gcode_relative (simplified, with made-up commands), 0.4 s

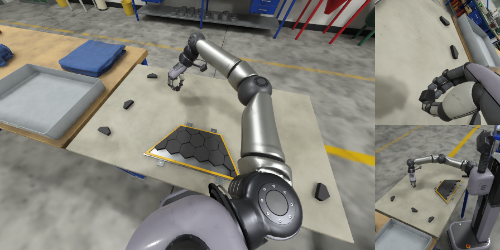R 584 -147 55, 0 0 -100, 0 100 0, 14, tips 12 26 105, 20 54 105, 5 50 106, -8 36 48. Base. Head -21 58. Camera 120 -24 474, 49 -19 -85, -36 -93 0

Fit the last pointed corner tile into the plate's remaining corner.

G91 G1 X-0.7 Y-0.1 Z0.5 A0.0 B0.0 C0.0 S0.3
M100 (base) 20.5 12.5 2.9
